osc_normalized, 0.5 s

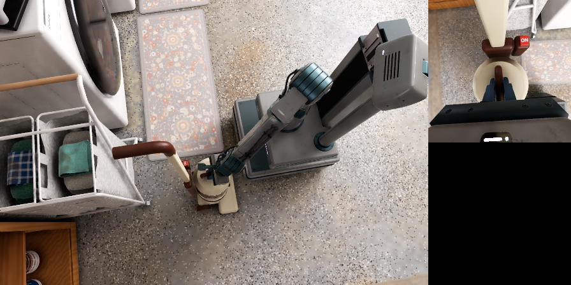R 448 225 610, 37 -1 -93, 0 -100 1, 16. Camera 461 410 1851, -4 -24 -97, -99 17 0

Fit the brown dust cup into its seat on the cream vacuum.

[0.000, 0.000, -0.125, 0.000, 0.000, 0.000, 1.00]
